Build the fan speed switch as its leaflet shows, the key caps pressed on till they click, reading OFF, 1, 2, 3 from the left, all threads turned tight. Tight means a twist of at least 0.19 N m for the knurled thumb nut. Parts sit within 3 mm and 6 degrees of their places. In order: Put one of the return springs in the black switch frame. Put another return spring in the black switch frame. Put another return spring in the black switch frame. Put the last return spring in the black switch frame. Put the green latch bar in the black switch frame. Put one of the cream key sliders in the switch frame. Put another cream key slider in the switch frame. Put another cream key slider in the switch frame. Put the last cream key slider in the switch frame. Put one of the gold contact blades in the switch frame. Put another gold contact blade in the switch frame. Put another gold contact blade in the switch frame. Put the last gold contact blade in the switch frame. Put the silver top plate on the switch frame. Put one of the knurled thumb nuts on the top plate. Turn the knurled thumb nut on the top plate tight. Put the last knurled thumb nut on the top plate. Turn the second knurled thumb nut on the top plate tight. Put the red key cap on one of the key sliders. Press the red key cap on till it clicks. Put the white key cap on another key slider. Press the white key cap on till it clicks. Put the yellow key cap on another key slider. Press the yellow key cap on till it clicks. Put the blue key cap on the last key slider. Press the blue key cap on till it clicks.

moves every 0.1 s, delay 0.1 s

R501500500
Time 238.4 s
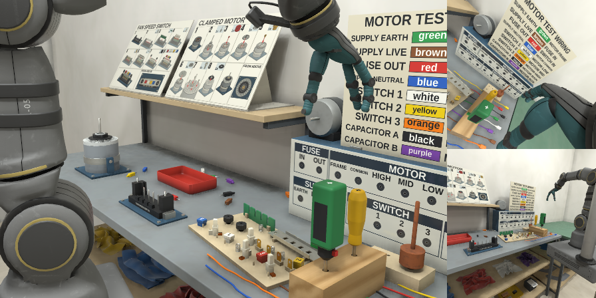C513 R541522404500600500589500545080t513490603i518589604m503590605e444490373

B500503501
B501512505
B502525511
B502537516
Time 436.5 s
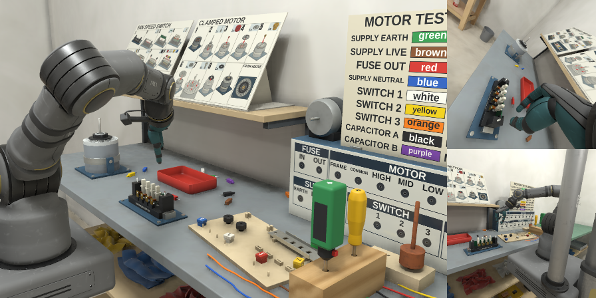C513 R462567510507600505483496599005t512527605i513552605m506536562e450512407

R533461482505518492500e451476493
R533462481504519491500e448475499
R532464481502520491500e446475506
R531468481501521491500e446475514
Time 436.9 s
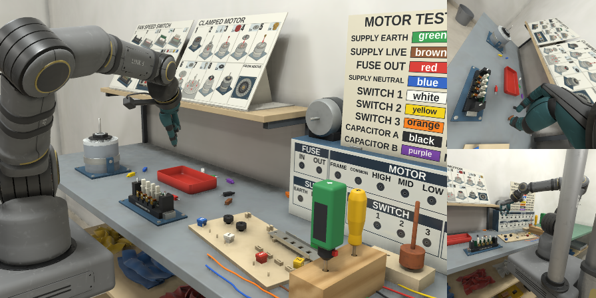C513 R473554504518598508503491600005t512527605i513552605m506536562e435505404

R529474483500521493500e448476522
R528481485499521494500e453477530
R529488487498520496500e459480537
R530497488497520497500e468482542
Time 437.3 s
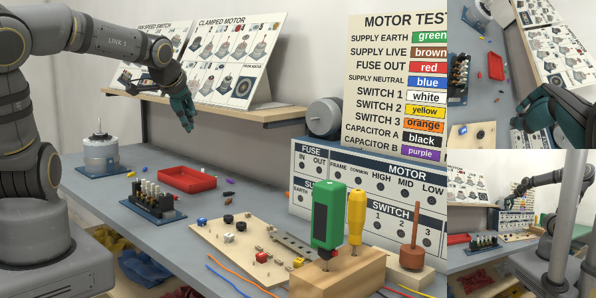C513 R483546499527596503525490596005t512527605i513552605m506536562e419497410

R532505489497519499500e477485545
R533513489498519502500e486488546
R534520488499519504500e496491545
R534525486500519506500e505493542
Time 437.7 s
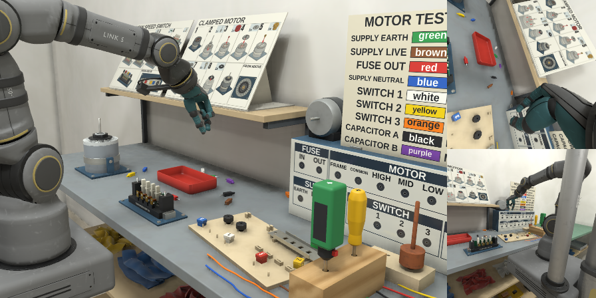C513 R492547495527596495544493589005t512527605i513552605m506536562e410492423

R534530485500518507500e512495538
R533532483502518508500e518498533
R531534482503517508500e522500526
R529534481504516509500
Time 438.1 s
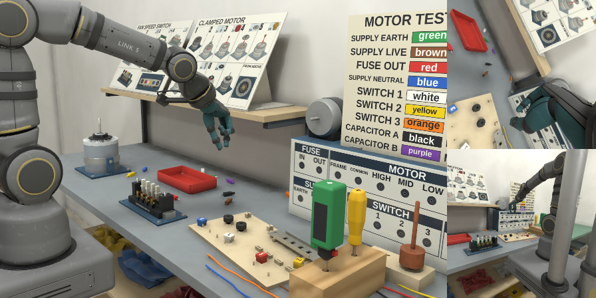C513 R502556490518598491561496579005t512527605i513552605m506536562e412490436

R526532481505515509500
R523529481506514508500
R520526482506513507500
R516522485505511506500e520504502
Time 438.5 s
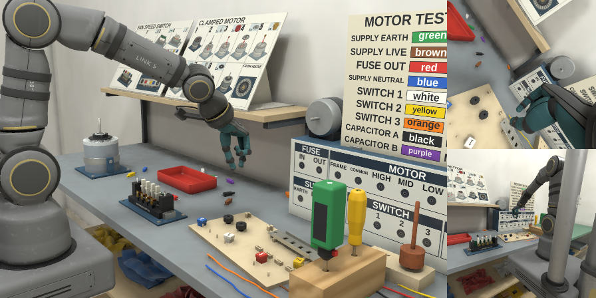C513 R510567484507600494574499567005t512527605i513552605m506536562e420490442

R514518487505509505500
R511513490504507504500
R507509493503505502500
R504505496
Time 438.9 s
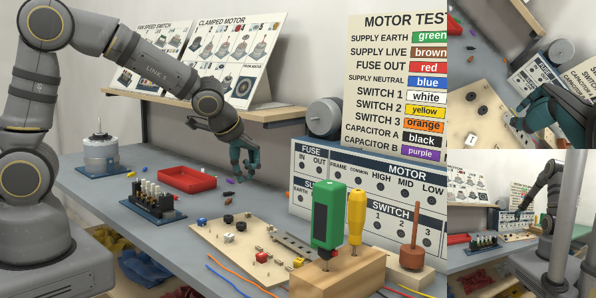C513 R514572480501600499580500560005t512527605i513552605m506536562e426492442

hold
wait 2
Rt500499500
Rt500498500i500502501m500500501
Rt500490502i500512502m499501511
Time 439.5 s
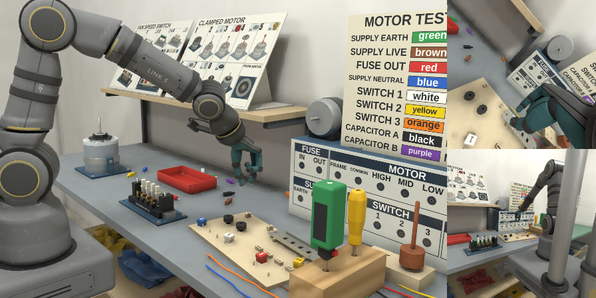C513 R514573480500600500581500558005t512526605i513553605m506536563e427492442

Rt500477502i502524502m498512529
Rt501469499i504529499m498535538
Rt501473497i505524497m500546530
Ri505513497m502537514
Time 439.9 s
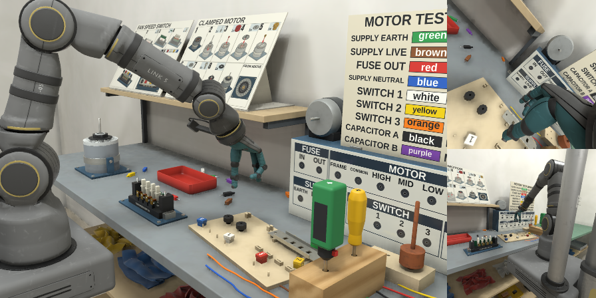C513 R514573480501600500581500558055t513501606i516580607m503557600e427492442

Rm502523501
hold
Rt500502500i501500500m500503499
R503499499t500510501i500494501m500494500
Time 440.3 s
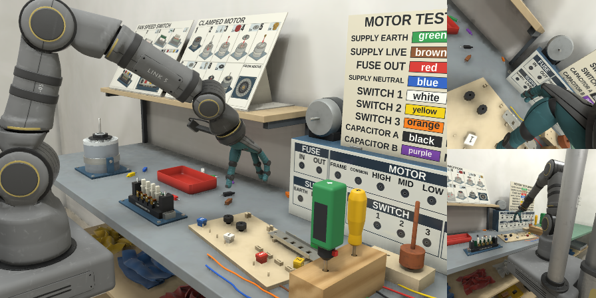C513 R514573480501600500581500558080t513490603i520589604m505589605e427492442

R506499497500501501500t500515501i500489501m500488500
R514504493t500514500i500487500m500488500
R523512489500502501500t500511500i500489500m500488500
R533521485500503500500i500495500m500495500
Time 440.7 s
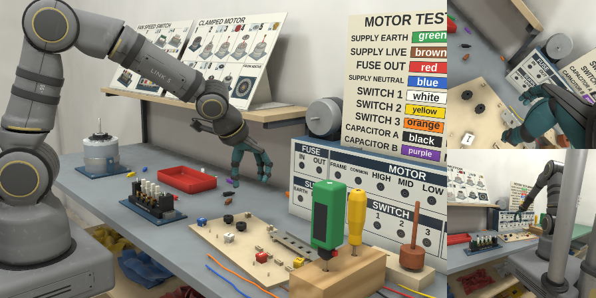C513 R517574479500600500582500558058t513505604i520576605m505576605e429492442

R540530482500504500500i500495500m500495500
R544537480500505500500t500504500i500499500m500499500
R544541479500505500500t500510499i500497500m500496499
R541541480500504499500t500502500i500499500m500499500
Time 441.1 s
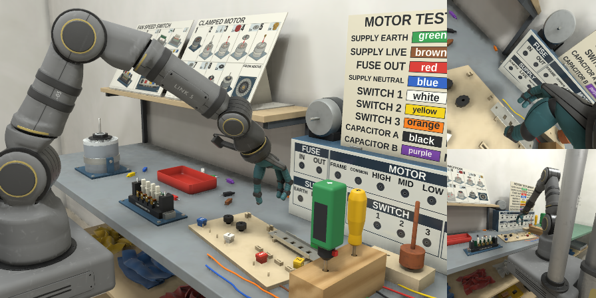C513 R529583473499600500584501554047t513511604i520571605m505571605e440496443

R536540483500504499500t500497500i500498500m500498500
R528534487
R518526492
R510517495
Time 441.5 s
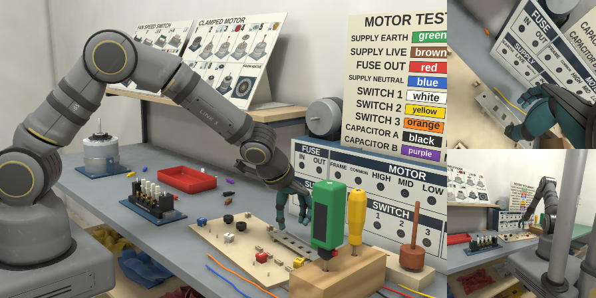C513 R540595468499600500586501551045t513511604i520569605m505569605e453505442

hold
hold
R501501500
hold
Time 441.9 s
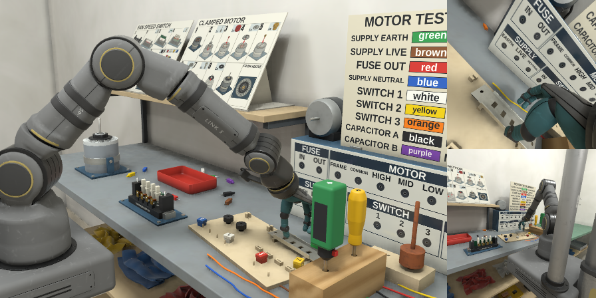C513 R541598467500600500586500551045t513510604i520569605m505568605e456507441

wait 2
R500506500501501500500
R500512500
R500517500
R500518500
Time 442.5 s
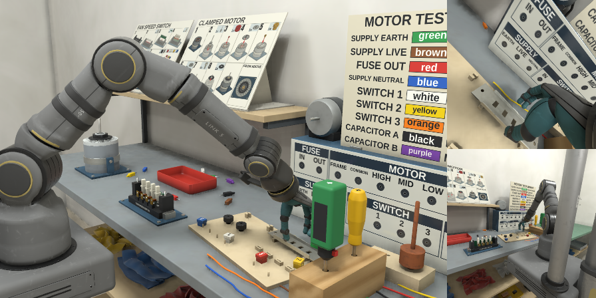C513 R542600467500600500586500550045t513510604i520569605m505568605e457508440

R500514501
R500508500
hold
hold
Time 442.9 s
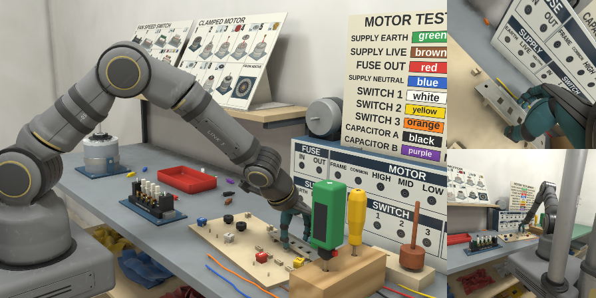C513 R542605467500600501587500550045t513510604i520569605m505568605e459510439

hold
Rt500503500i500497500m500497500
Rt500505500i500495500m500495500
Rm500495500
Rt500504500i500495500m500495500
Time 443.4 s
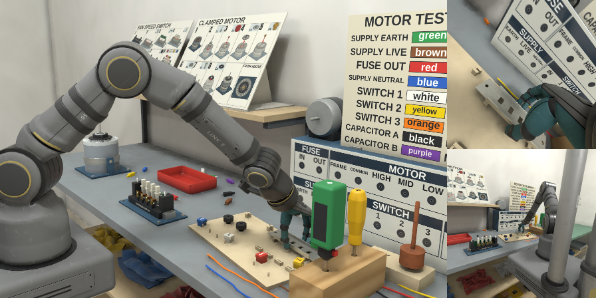C513 R541605467500600501586500550039t513514604i520565605m505565605e459510439

Rt500504500i500495500m500495500
Rt499500500i500495500m501500500
Rt500502500i500499500m500499500
Rt500509499i500497499m500496499
Rt501516497i500494498m500493498
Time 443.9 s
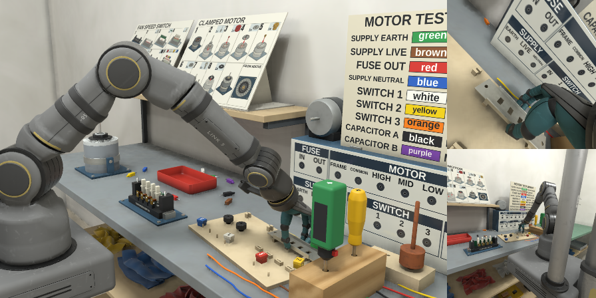C513 R541605467500600501587500550034t513515604i520562606m505562605e459510439

Rt501517496i499493498
R500499500t501517496i499491498m500491497
R500494501
R498487502
R493475507
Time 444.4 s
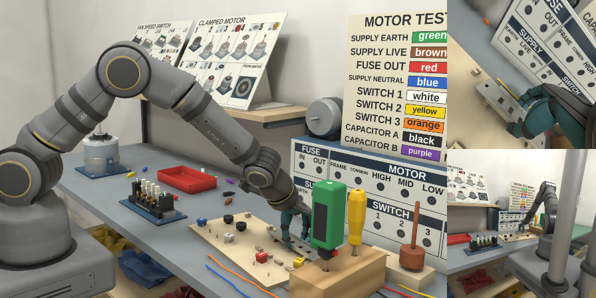C513 R541604467500600501587500550032t513517604i520561605m506561605e459510439

R486465514500499500500
R475458523
R464456532500498500500
R454460538500498500500
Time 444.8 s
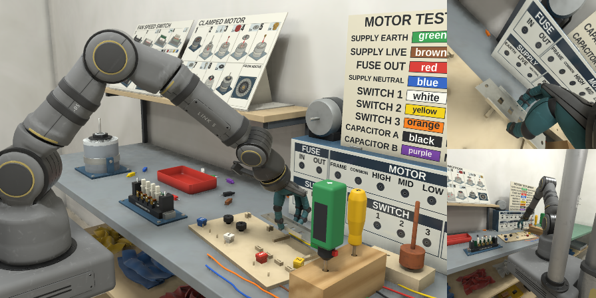C513 R536594472500600501586500551032t513517604i520561605m506561605e453505442

R448466541500497500500
R444474544500497501500
R442479544500497501500
R440484544500497501500
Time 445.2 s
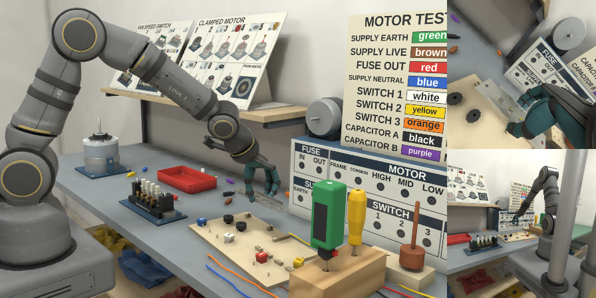C513 R520583485500600500585499553032t513517604i520561605m506561605e438496446

R439488544500496500500
R439492545
R438495545500496501500
R438497545
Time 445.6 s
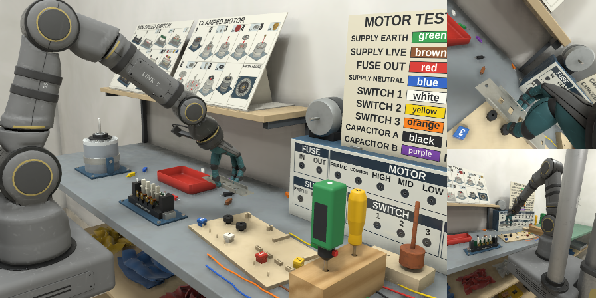C513 R501580499501600500583500556032t513517604i520561605m506561605e425492447

R438499544500497501500
R438502543501497500500
R438505543501497500500
R437508542501497500500
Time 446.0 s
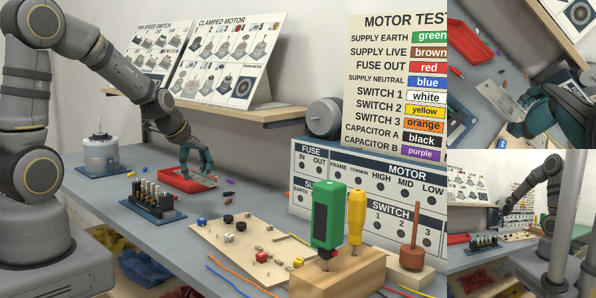C513 R481580513500600500580500559032t513517604i520561605m506561605e419491446

R438511541t502516497
R441514539500498500500
R446515535
R457514527501499501500
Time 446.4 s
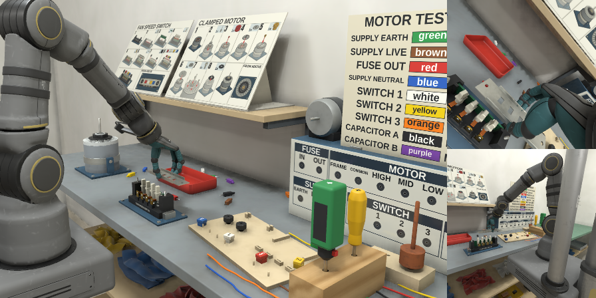C513 R462583526500600500579500562032t514516604i520561605m506561605e417491449

R470512518501499501500
R483508509
hold
hold
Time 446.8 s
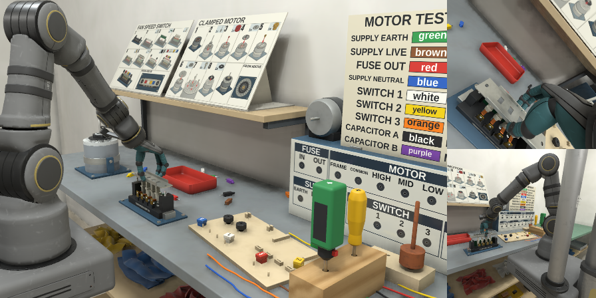C513 R452587532500600500578500562032t514516605i520561605m506561605e417492453

R500500500
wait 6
R501502499499500500500
R502504499
R502506499498500501500
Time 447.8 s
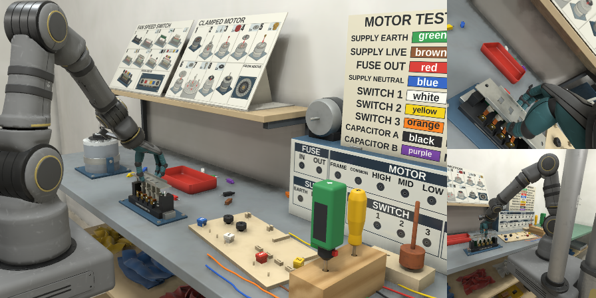C513 R452587532500600500578500562032t514516605i520561605m506561605e417492454

R502507500
R501508500
R501507500500500500500
R500505500
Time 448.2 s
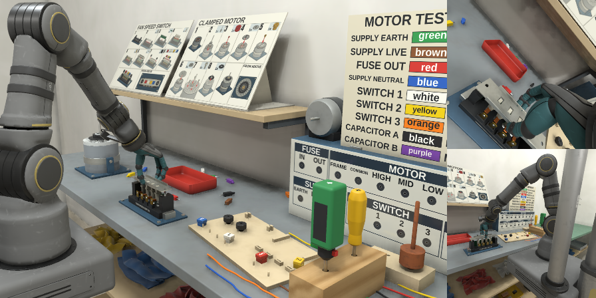C513 R452590532499600499578502562032t514516605i520561605m506561605e418492456

hold
Rt501517496i499492499m499492498
R501500499
hold
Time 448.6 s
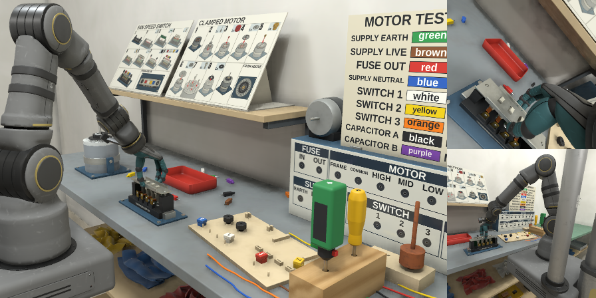C513 R452591532499600499578501562032t514516605i520561605m506561605e418493457

hold
hold
hold
hold
